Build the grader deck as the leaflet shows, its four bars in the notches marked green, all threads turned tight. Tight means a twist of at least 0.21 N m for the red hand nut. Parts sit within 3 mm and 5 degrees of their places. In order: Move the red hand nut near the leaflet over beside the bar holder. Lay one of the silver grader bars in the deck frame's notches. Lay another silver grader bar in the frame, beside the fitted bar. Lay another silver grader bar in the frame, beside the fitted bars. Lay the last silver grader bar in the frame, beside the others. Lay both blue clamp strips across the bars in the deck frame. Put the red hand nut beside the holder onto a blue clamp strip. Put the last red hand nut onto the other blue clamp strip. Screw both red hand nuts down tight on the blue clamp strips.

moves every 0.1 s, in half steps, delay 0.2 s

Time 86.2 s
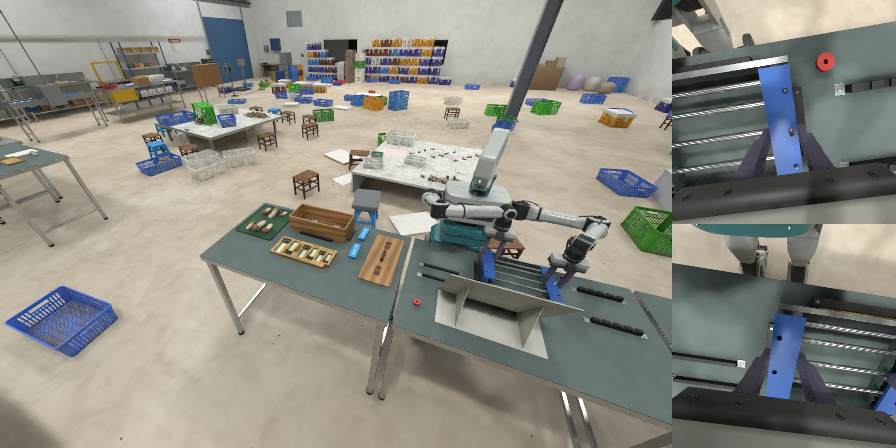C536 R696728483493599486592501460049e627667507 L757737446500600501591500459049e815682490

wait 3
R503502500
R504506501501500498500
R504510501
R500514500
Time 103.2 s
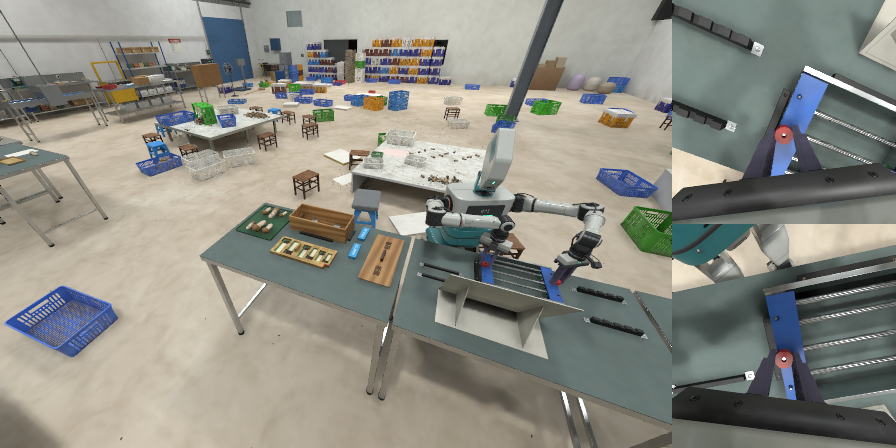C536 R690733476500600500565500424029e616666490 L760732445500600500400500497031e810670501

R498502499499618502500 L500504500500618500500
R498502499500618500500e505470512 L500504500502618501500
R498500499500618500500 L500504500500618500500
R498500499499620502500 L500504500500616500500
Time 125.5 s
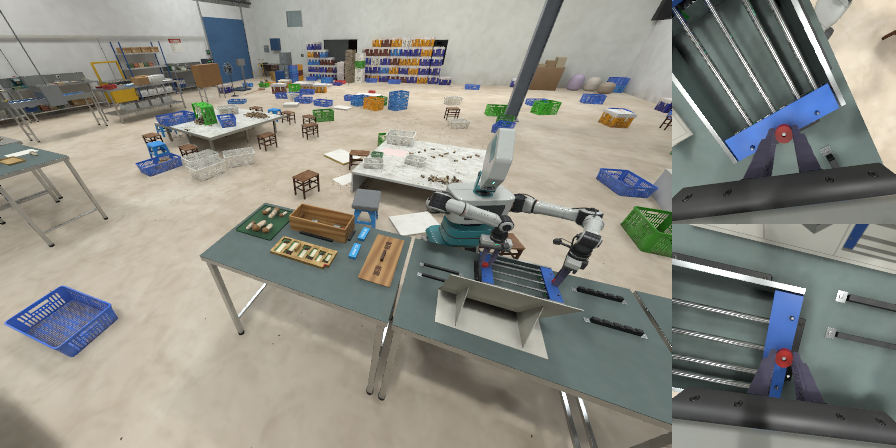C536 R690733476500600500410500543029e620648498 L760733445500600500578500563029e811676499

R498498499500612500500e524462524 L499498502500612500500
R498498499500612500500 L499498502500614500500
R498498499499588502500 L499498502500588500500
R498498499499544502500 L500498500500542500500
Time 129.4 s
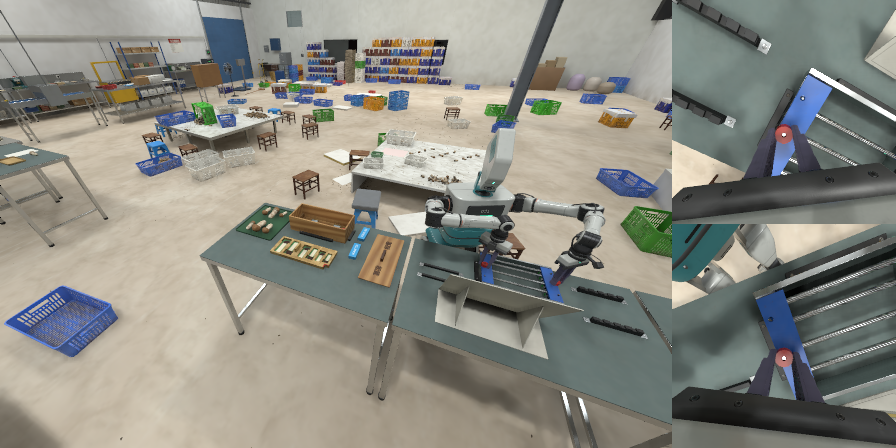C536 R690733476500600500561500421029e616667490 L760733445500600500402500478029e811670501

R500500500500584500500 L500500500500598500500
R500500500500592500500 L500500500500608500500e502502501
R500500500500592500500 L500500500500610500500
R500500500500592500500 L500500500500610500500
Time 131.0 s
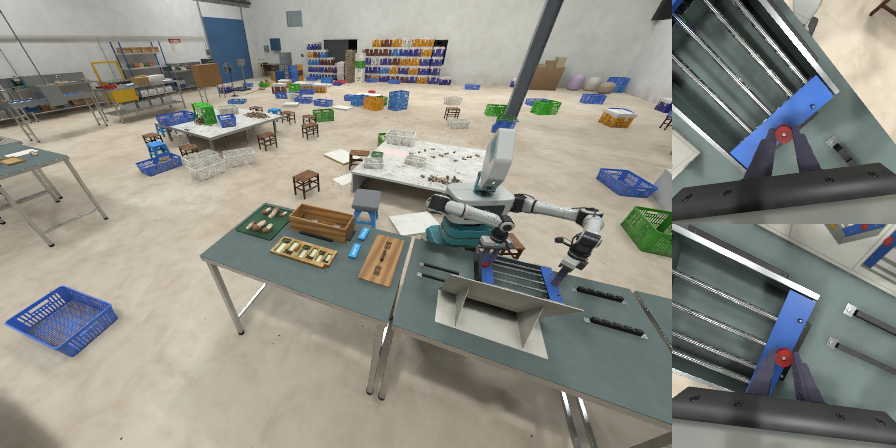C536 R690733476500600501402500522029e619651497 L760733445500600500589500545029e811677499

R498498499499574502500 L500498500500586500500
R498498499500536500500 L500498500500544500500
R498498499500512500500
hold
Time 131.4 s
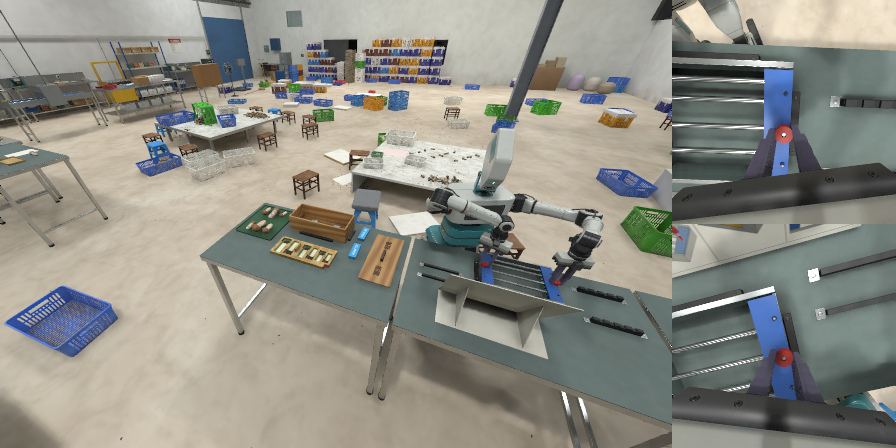C536 R690733476500600500433500574029e622645500 L760733445500600500596500473029e811678499

hold
R498498499500504500521 L500498500500504500521
hold
hold
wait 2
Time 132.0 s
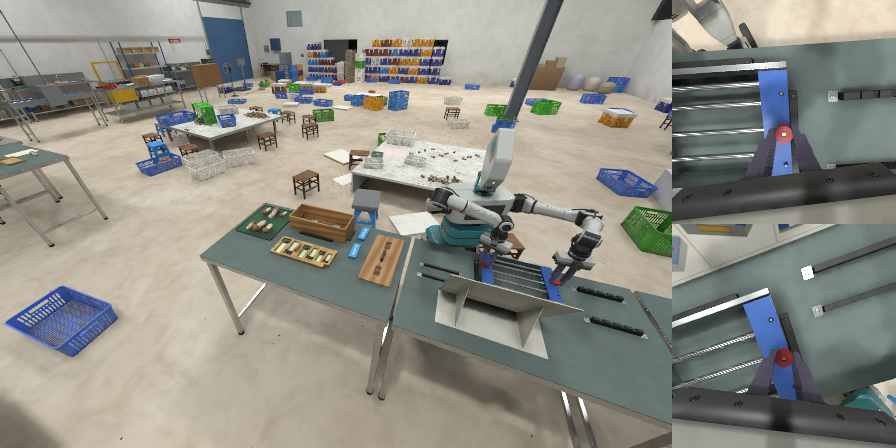C536 R690733476500600501436500577029e622645500 L760733445500600500595500468029e811678499

hold
R502494501 L500494500
R502480501 L500480500
R495458503 L504458498
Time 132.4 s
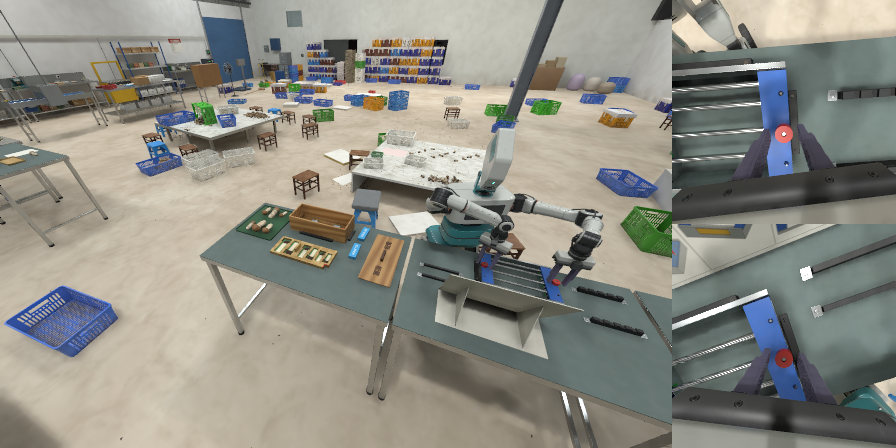C536 R690733476500600500437500578050e622645500 L760733445500600500594500467050e811678499

R485432505 L514434496
R470422513 L529422488e493460508
R455426521 L544424480e493464508
R453444523 L548442478e495476503
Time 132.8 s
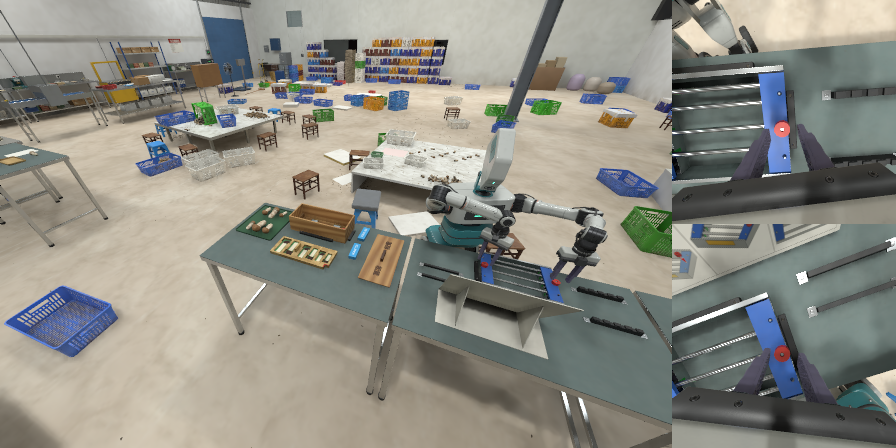C536 R689724476500600500437500578050e619642503 L762724445500600500594500466050e810675499

R464464517 L537464485
R479482508 L522482490
R492494503 L510494495
hold
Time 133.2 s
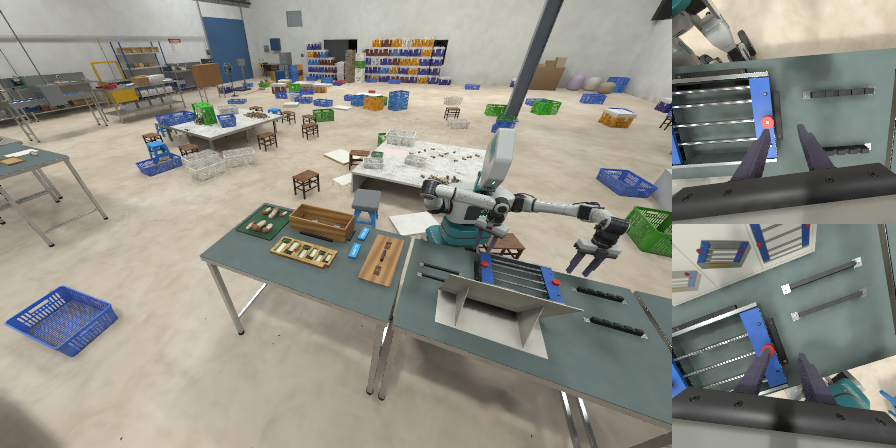C536 R680711481501600500437500578050e611639511 L770711441499600500594501466050e809669500

hold
hold
hold
hold
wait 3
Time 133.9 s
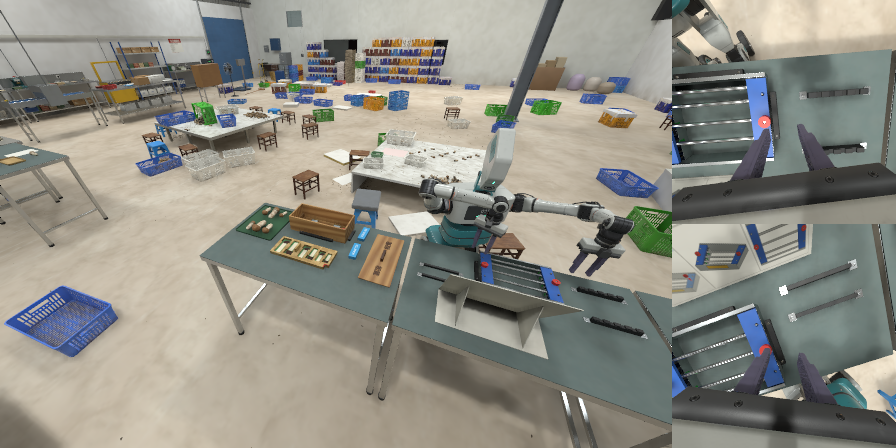C536 R679710481500600500437500578050e610639511 L772710440500600500594500466050e809669500

L500502500
hold
hold
hold
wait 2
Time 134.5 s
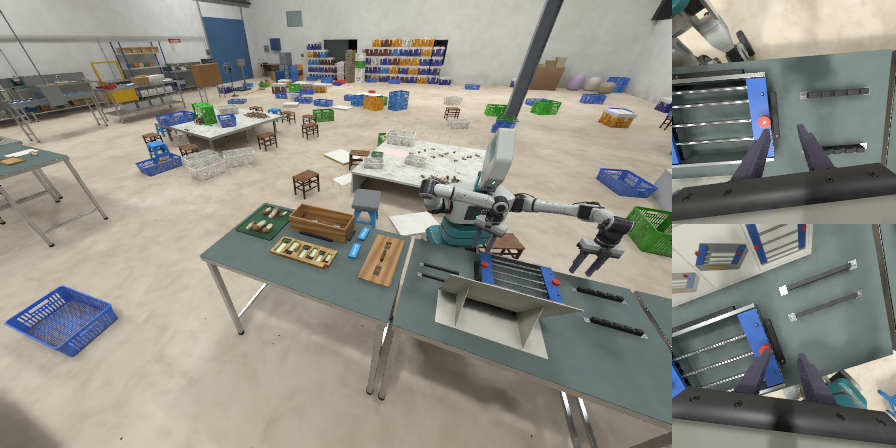C536 R679710481500600500437500578050e610639511 L772710440500600500594500466050e809669500

hold
hold
hold
hold
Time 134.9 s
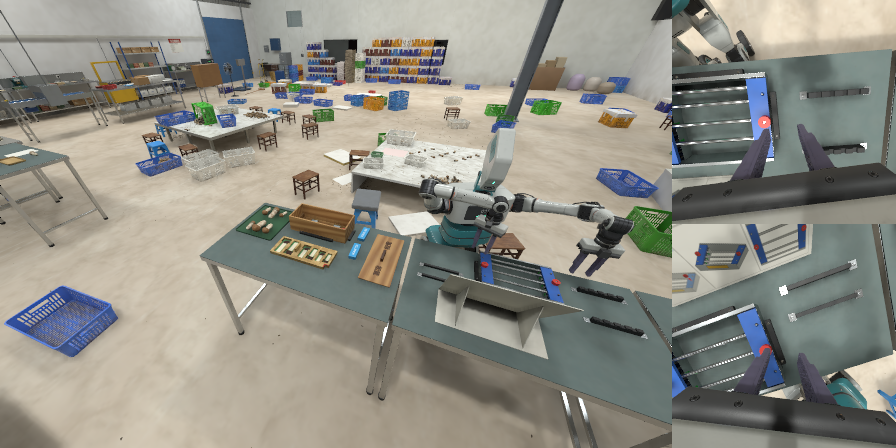C536 R679710481500600500437500578050e610639511 L772710440500600500594500466050e809669500

hold
hold
hold
hold
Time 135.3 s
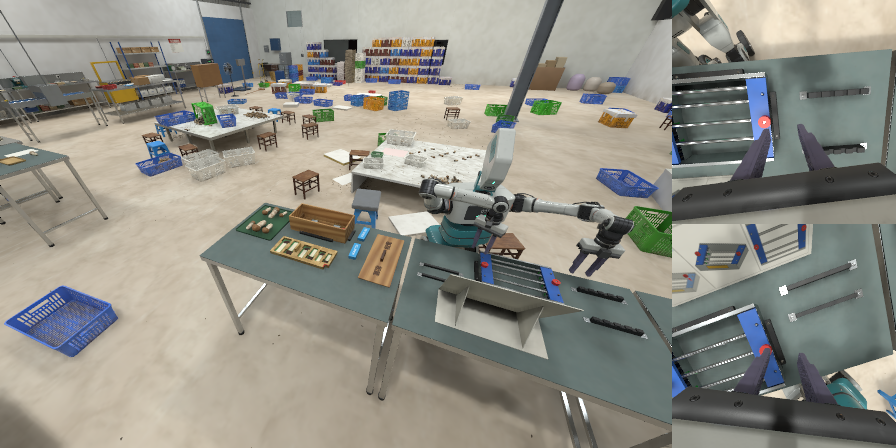C536 R679710481500600500437500578050e610639511 L772710440500600500594500466050e809669500

done
